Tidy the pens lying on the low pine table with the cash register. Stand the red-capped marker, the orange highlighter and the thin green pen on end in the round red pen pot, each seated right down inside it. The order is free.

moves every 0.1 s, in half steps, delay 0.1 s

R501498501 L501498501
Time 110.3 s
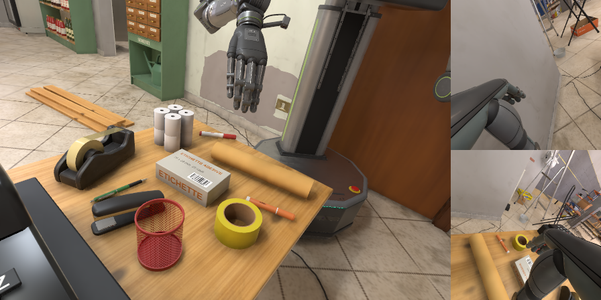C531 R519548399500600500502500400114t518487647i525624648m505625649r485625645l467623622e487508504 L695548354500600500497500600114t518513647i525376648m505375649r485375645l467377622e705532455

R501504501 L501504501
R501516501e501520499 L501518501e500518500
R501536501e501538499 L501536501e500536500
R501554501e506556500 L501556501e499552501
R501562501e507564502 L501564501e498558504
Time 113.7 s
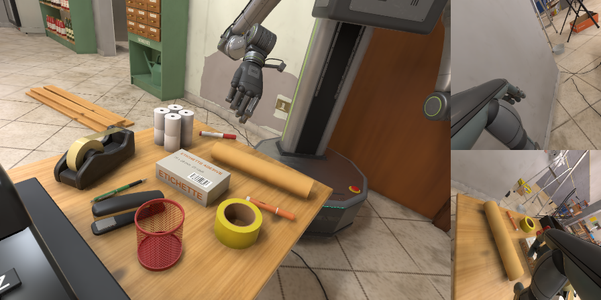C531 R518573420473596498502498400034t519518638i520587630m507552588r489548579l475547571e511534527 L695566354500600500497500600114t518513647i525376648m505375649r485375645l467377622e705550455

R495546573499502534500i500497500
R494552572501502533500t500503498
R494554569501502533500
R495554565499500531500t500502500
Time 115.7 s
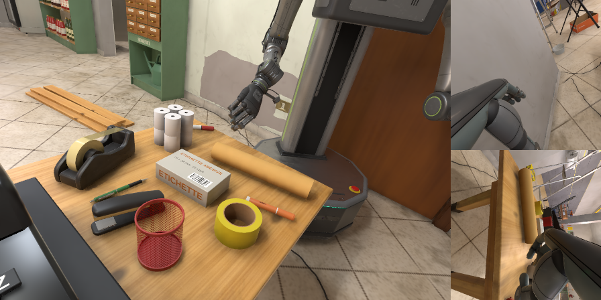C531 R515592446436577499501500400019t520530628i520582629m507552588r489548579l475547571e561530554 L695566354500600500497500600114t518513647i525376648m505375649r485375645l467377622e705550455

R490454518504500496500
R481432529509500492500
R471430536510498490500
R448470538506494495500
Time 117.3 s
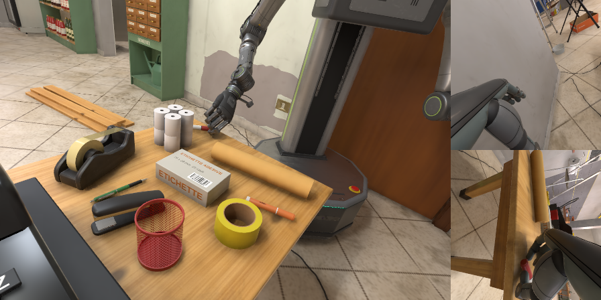C531 R495604456436577494509500400011t521535628i521576630m507551588r489548579l475547571e534522559 L695566354500600500497500600114t518513647i525376648m505375649r485375645l467377622e705550455

Rt500502500i501495500
Rt500503500i501495500
Rt500503500i500495500
Rt500501499i500498499
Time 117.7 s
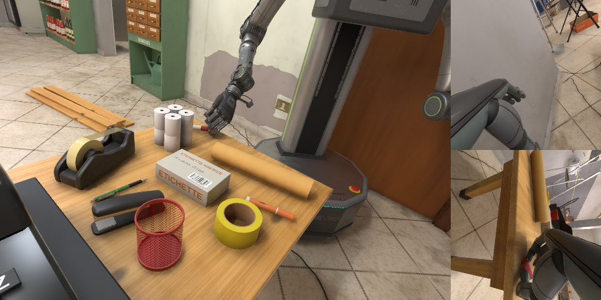C531 R495604456436577494510500400008t521536628i522572630m507551588r489548579l475547571e534522559 L695566354500600500497500600114t518513647i525376648m505375649r485375645l467377622e705550455

Rt501506497i501494497m500500497r499500497l500500498
Rt501509496i502492495m500500496l501500497
Rt501505498i501495498m500500496r500500496
Rt501506498i501494498m500500496r500500497l501501497
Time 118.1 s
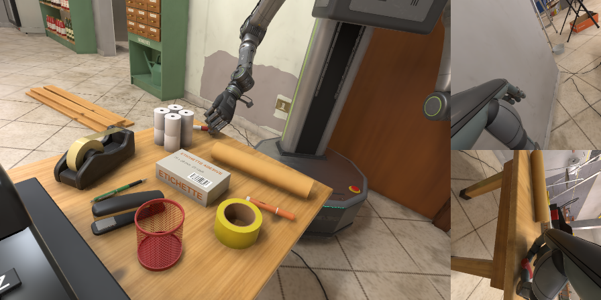C531 R495604456436577494510500400006t521537627i522570629m507552584r488548575l475547568e534522559 L695566354500600500497500600114t518513647i525376648m505375649r485375645l467377622e705550455

R501498501m500500496r500500497l501501497
Rt500506498m500500496r500500497l501501497
Rm500500496r500501497l500500497
R501492501
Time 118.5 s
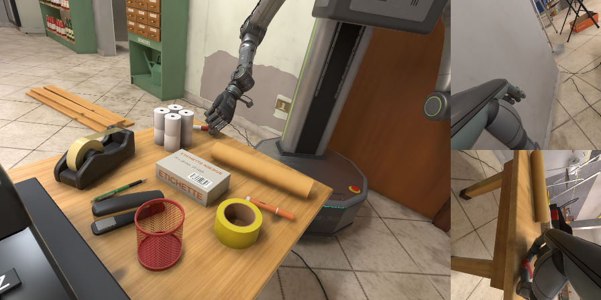C531 R495604456436577494510500400006t521537628i522570629m507552579r488548572l475548565e534521559 L695566354500600500497500600114t518513647i525376648m505375649r485375645l467377622e705550455

R501482501m500500497r500501497l500500497
R500462500
R497442500499502501500m500501498r500501497l500501498
R493420496499506501500
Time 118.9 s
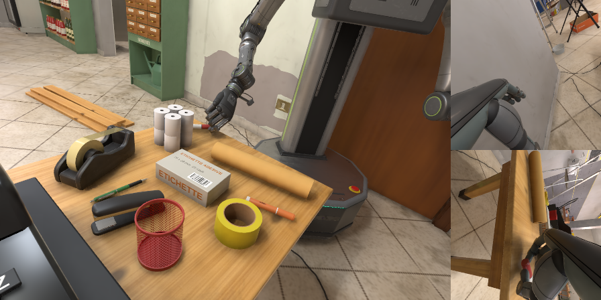C531 R495600456436577494509500400006t521537628i522570629m507552576r489549568l475548562e532520561 L695566354500600500497500600114t518513647i525376648m505375649r485375645l467377622e705550455

R486398491497514503500
R476380481496520501500m500501499r499502499l500501499
R467368468493524498500t501507497
R463368449489524494500t501508496i501493497
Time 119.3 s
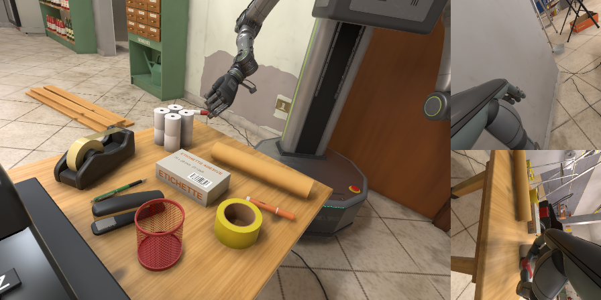C531 R492583454436577498501498400007t521537628i522570629m507553575r488551567l474549561e523515562 L695566354500600500497500600114t518513647i525376648m505375649r485375645l467377622e705550455

R462374428488520490500t501510496i501492496
R464390407485516484500t501511495i501490495
R469408386485512478500t501511495i502490495
R475428369488510473500t501512494i502489494
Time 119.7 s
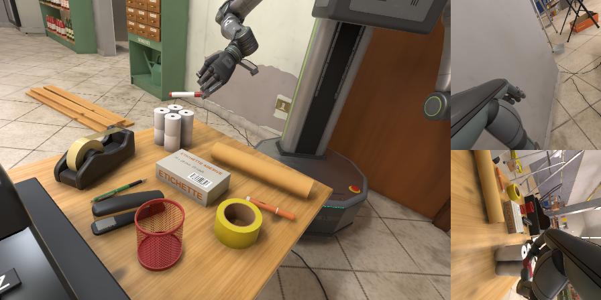C531 R486565441442582498490491401005t521539627i522569629m507553575r488551567l474550560e498509550 L695566354500600500497500600114t518513647i525376648m505375649r485375645l467377622e705550455

R481444358490508469500t501508496i502492496
R486456354492508466500t500504498i501496498r500501499
R487462353495508463500
R490464350497508462500t500506498i500494498
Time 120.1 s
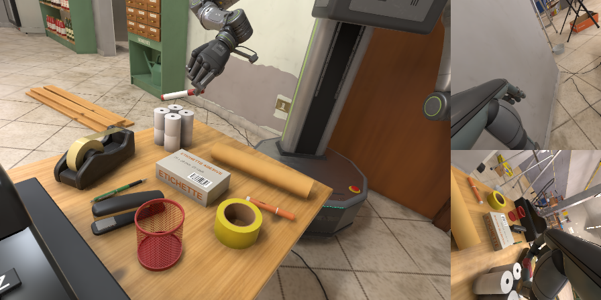C531 R484559418458591496484488402005t521538627i522569629m507553575r488552566l474550560e476504524 L695566354500600500497500600114t518513647i525376648m505375649r485375645l467377622e705550455

R490464350497508459500t501508497i501493497
R490464350497510456500t501509496i501492496
R490464350497512453500t501510496i502491495
R493466350496512452500t501512495i502489494
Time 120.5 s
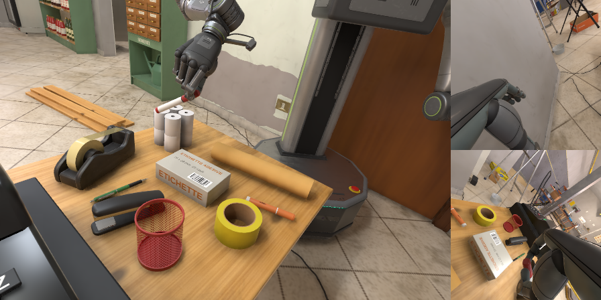C531 R483555394480598497476492403005t521539627i522569629m507553575r488552566l474550560e466499500 L695566354500600500497500600114t518513647i525376648m505375649r485375645l467377622e705550455

R494470351494512450500
R496472353493512449500t501514494i502487494
R494476354491512450500
R496476356491514450500
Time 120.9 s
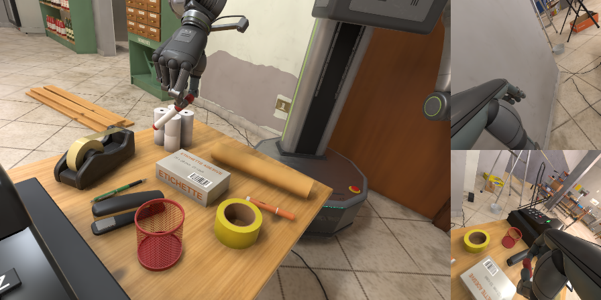C531 R483551370507600496468498405004t521539627i522569630m507553575r488552566l474550560e465500481 L695566354500600500497500600114t518513647i525376648m505375649r485375645l467377622e705550455

R494478357491514450500
R495478358491514450500
R494480360491514450500
R494484363491516450500
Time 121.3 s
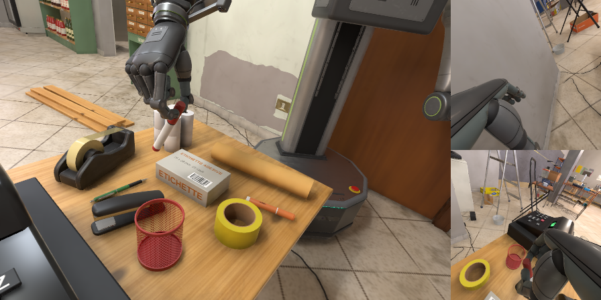C531 R483547347533594491462505408004t520539627i522569630m507553575r488552566l474550560e469504462 L695566354500600500497500600114t518513647i525376648m505375649r485375645l467377622e705550455

R495488367491516450500
R496496377491514453500
R499502391491514459500
R501510411491512467500
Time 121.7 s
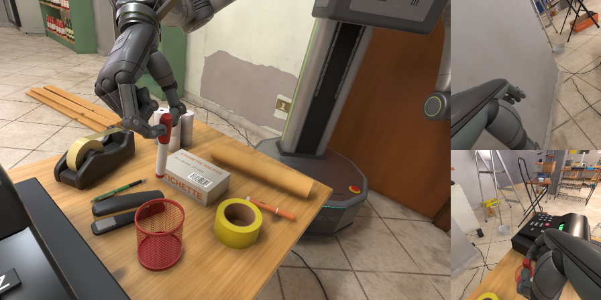C531 R483545327556581484457512410004t520539627i522569630m507553575r488552566l474550560e476505444 L695566354500600500497500600114t518513647i525376648m505375649r485375645l467377622e705550455

R501514431494510476500
R501514452495508483500
R501510472
R502506487499504496500
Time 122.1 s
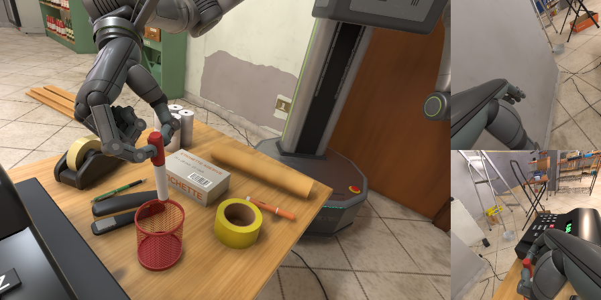C531 R483547317565573479455515412004t520539627i522569630m507553575r488552566l474550560e481506434 L695566354500600500497500600114t518513647i525376648m505375649r485375645l467377622e705550455

Rt502512495i502489494
Rt502507497i502492496
Rt501506498i501494497
Rt501506498
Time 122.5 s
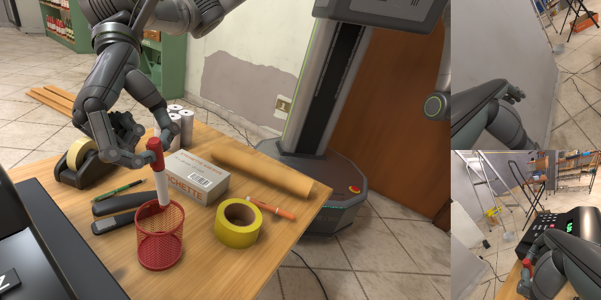C531 R483548316565573479454515412005t521539628i522569630m507553575r488552566l474550560e482506433 L695566354500600500497500600114t518513647i525376648m505375649r485375645l467377622e705550455

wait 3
R503496503
hold
R503494503
hold
hold
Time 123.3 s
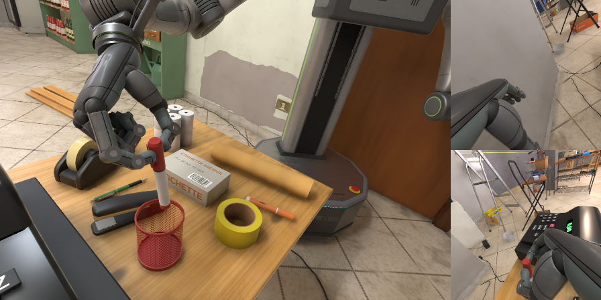C531 R483548316565573478454515412005t521538628i522569630m507553575r488552566l474550560e482506434 L695566354500600500497500600114t518513647i525376648m505375649r485375645l467377622e705550455

hold
R503510500501500504500
R504524499503498511500
R507542499
R507552499
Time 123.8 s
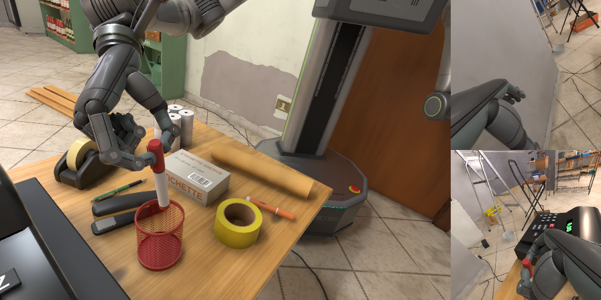C531 R483550316563575479454514412005t521538628i522569630m507553575r488552566l474550560e483507433 L695566354500600500497500600114t518513647i525376648m505375649r485375645l467377622e705550455

R507568502
R507580502
R507590502t501508497i501493496
R507592502t501509496i502491495
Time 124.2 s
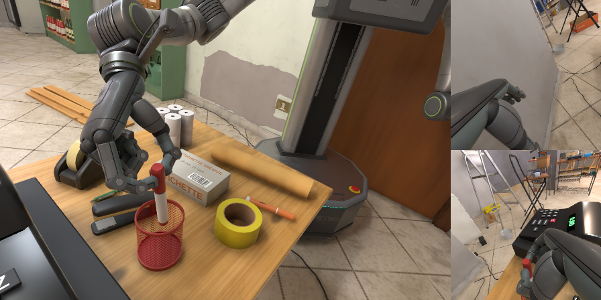C531 R484559316562576480454514412005t521538628i522569630m507553575r488552566l474550560e486510432 L695566354500600500497500600114t518513647i525376648m505375649r485375645l467377622e705550455

R507582502t501511496i502490495
R506568503t501512495i502489494
R504548502t501513494i502488493
R504532502t502514494i503487493
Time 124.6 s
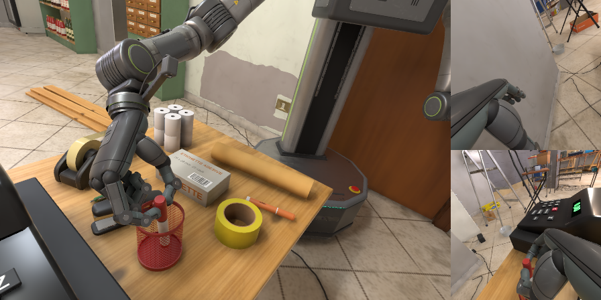C531 R485574316562576480455514412004t521539628i522569629m507553575r488552566l474550560e493513427 L695566354500600500497500600114t518513647i525376648m505375649r485375645l467377622e705550455

R504516499503500503500
R504506496507500504500t501512495i502489494
R504500496507500504500t501507497i500492496
Rt501505498i500494497
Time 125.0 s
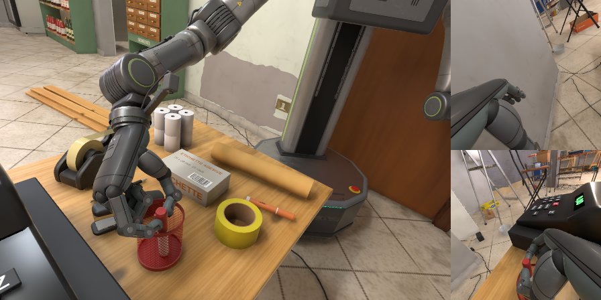C531 R485578315561577481454515412004t521539628i522569630m507553575r488552566l474550560e494513425 L695566354500600500497500600114t518513647i525376648m505375649r485375645l467377622e705550455

hold
R501496501
hold
hold
Rt500503499i500497499
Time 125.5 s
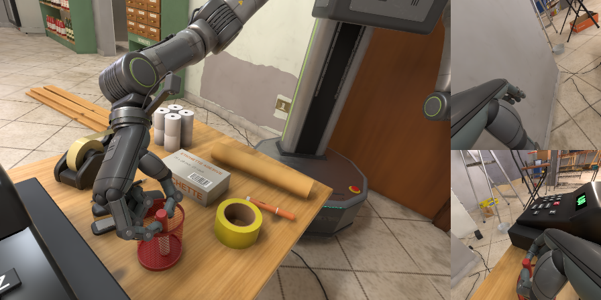C531 R485578315561578483454516413005t521539628i522569630m507553575r488552566l474550560e495513424 L695566354500600500497500600114t518513647i525376648m505375649r485375645l467377622e705550455

Rt500500499i500499500
Rt500499500i500501500
hold
Rt500499500i500501500
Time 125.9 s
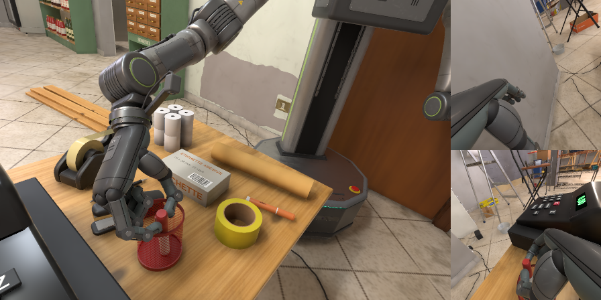C531 R485578315561578483454516413007t521537628i522570630m507553575r488552566l474550560e495513424 L695566354500600500497500600114t518513647i525376648m505375649r485375645l467377622e705550455

Ri500501500
Rt500495500i499505500m500500501r500500501
Rt500495500i499508499m500499506r500499502l500499502
Rt500497500i499506499m500498509r500497507l501498507
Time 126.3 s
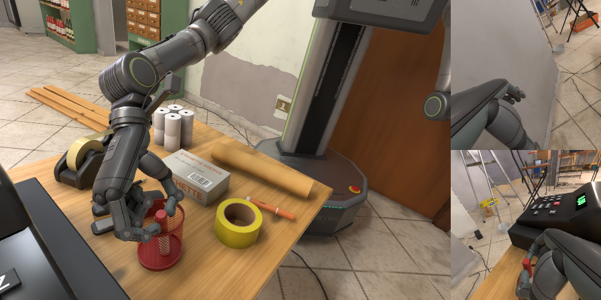C531 R485578315561578483454516413014t521533628i521575630m507553577r488551567l474549561e495513424 L695566354500600500497500600114t518513647i525376648m505375649r485375645l467377622e705550455

Rt500501500i499502500m500498509r500497509l501498505
Rm500500507r500499505l501497504
Rt500502500r500501504l501498503
Rr500500502l501499503
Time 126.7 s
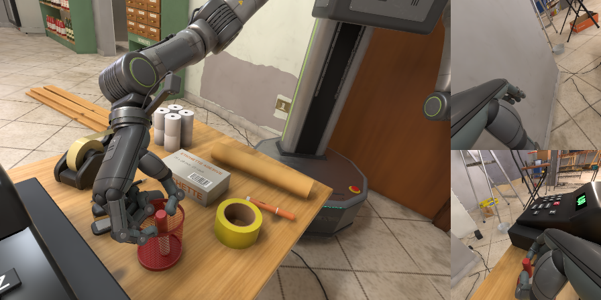C531 R485578315561578483454516413013t521534628i521578630m507552587r488549575l475546567e495513424 L695566354500600500497500600114t518513647i525376648m505375649r485375645l467377622e705550455

Rm500500502r500499503
Rl500500502
Rl500501501
Rr500500501l500501501
R503488500t500496500i500503500l500501501
R501472499t499495500i499504500
R500448500
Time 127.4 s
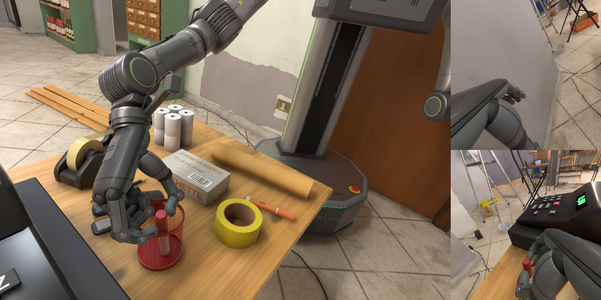C531 R485578315561578483454516413014t521534628i520578630m507552588r488548578l474546570e495513424 L695566354500600500497500600114t518513647i525376648m505375649r485375645l467377622e705550455

R498422504i500502500
R508412509498498507500
R528418515498494518500
R552440523499490531500
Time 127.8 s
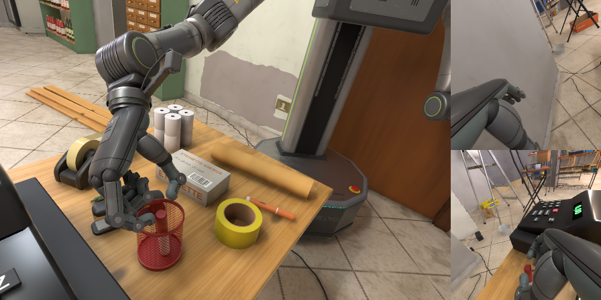C531 R485567315559579483454515412020t520530628i520582630m507552588r488548579l474547571e490512430 L695566354500600500497500600114t518513647i525376648m505375649r485375645l467377622e705550455

R573470530503488538500
R585496535507488543500
R592518539512490544500
R595532542513492546500
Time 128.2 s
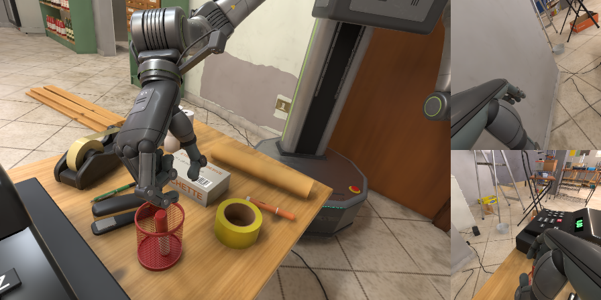C531 R495563320542590487457508410020t520530628i520582630m507552588r488548579l474547571e492519436 L695566354500600500497500600114t518513647i525376648m505375649r485375645l467377622e705550455

R596540549514492547500
R599544552514494547500
R602546555514494547500
R605548555514496547500
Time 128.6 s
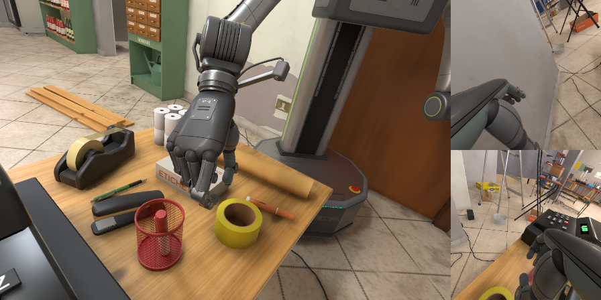C531 R509570328518598495459504409020t520530628i520582630m507552588r488548579l474547571e506531439 L695566354500600500497500600114t518513647i525376648m505375649r485375645l467377622e705550455

R605548555514496547500
R606550557516498549500
R604548558517498547500
R606550560519500546500
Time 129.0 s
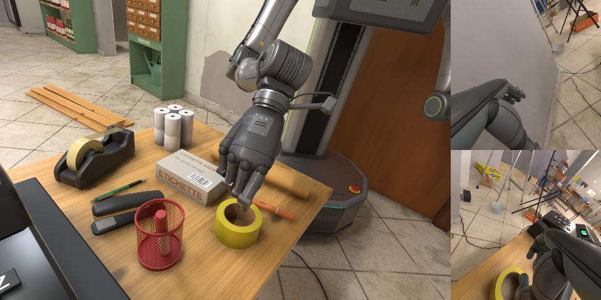C531 R524577336493600503460500408020t520530628i520582630m507552588r488548579l474547571e530544443 L695566354500600500497500600114t518513647i525376648m505375649r485375645l467377622e705550455

R604550561520500547500
R602552561521500546500
R596552558520500544500
R585548552519498540500
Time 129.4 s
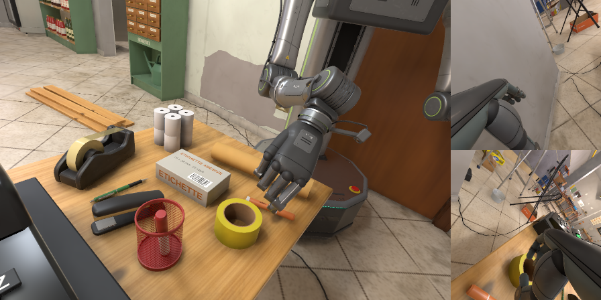C531 R538585346469594512459499409020t520530628i520582630m507552588r488548579l474547571e557549448 L695566354500600500497500600114t518513647i525376648m505375649r485375645l467377622e705550455

R571540543517498533500
R553530533513498526500
R532518519
R517510512505500509500
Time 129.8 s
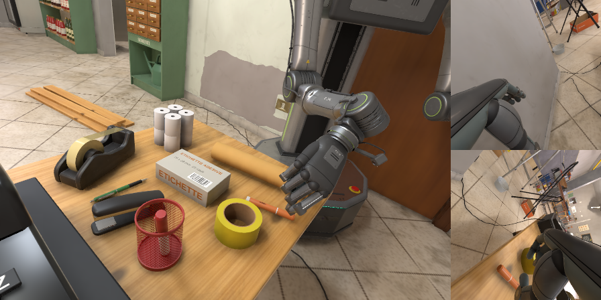C531 R548591352453586520460499408020t520530628i520582630m507552588r488548579l474547571e573549451 L695566354500600500497500600114t518513647i525376648m505375649r485375645l467377622e705550455

hold
R503500503501500501500
hold
hold
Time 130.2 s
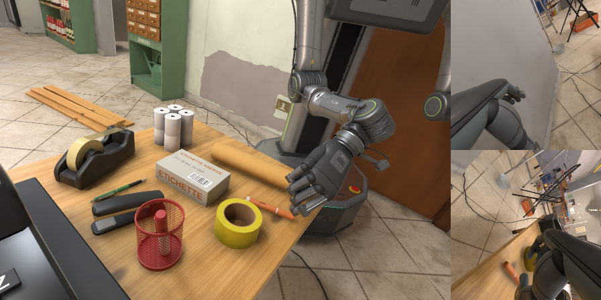C531 R549592353451585521460500408020t520530628i520582630m507552588r488548579l474547571e574549451 L695566354500600500497500600114t518513647i525376648m505375649r485375645l467377622e705550455

hold
hold
hold
R499500501
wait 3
R499518501
R499536501
R497550503
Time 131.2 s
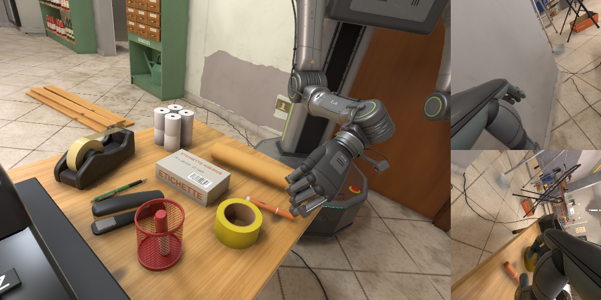C531 R549594353451585521460500408020t520530628i520582630m507552588r488548579l474547571e574549451 L695566354500600500497500600114t518513647i525376648m505375649r485375645l467377622e705550455

R499554501
R499550501
R499542501t500502500i500498500
R499530501t501505500i501495500
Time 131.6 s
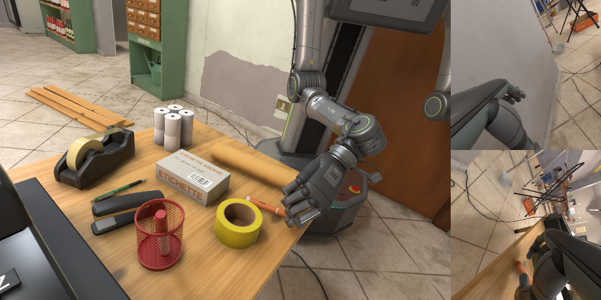C531 R549602353451584521460500408019t520530628i520582630m507552588r488548579l474547571e573549451 L695566354500600500497500600114t518513647i525376648m505375649r485375645l467377622e705550455

R499520501i501495500
Ri500495500
Ri500495500
Rt500501500i500495500
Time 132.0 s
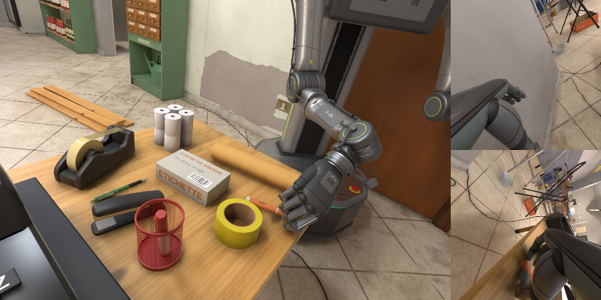C531 R549605353451585521460500408012t521534628i521576630m507552588r488548579l474547571e572549451 L695566354500600500497500600114t518513647i525376648m505375649r485375645l467377622e705550455

Rt500502500i501495500
Rt500503500i501495500
Rt500504500i501495500
Ri500495500
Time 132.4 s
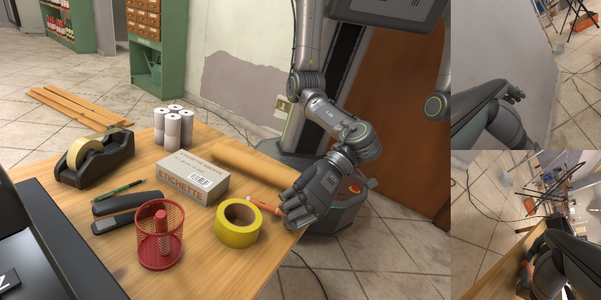C531 R549605353451585521460500408006t521537628i522570630m507552588r488548579l474547571e572549451 L695566354500600500497500600114t518513647i525376648m505375649r485375645l467377622e705550455

Rt500499500i500499500
Rt500502498i500496498m500500499r500500499l501500499
Rt501507496i502493496m500500496r500500496l501500497
Rt501511495i502490495
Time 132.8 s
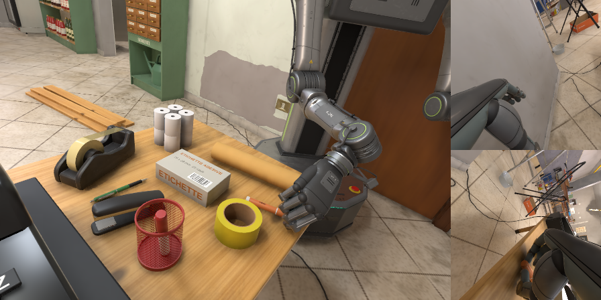C531 R549605353451585521460500408004t521538627i522568629m508552587r488548577l475547570e572550451 L695566354500600500497500600114t518513647i525376648m505375649r485375645l467377622e705550455

Rt501506497i501495497m500500496r500500496l501500497
R501498501t501507497i501493496m500500496r500500497l501501497
R501488501t500504499i500496498m500500496r500500497
R500474500t500503499i500497499m500500496r500500497l500500497
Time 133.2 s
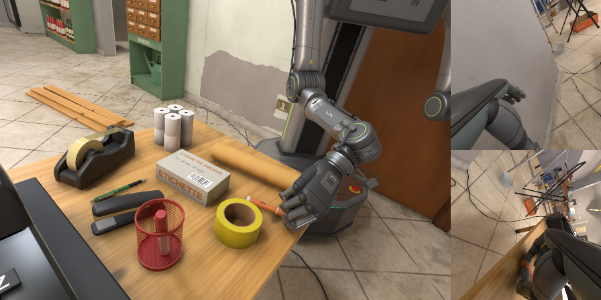C531 R549605354451585521460500408004t521538627i522568629m508552581r488548573l475548566e573550451 L695566354500600500497500600114t518513647i525376648m505375649r485375645l467377622e705550455

R499452501497498497500m500500496r500501497l500500497
R493434504493498496500m500500496r500501497
R481422507485498490500t500505499i501495498m500500497r500501497l500501498
R466416510475498482500m500501498r499501497l500501498
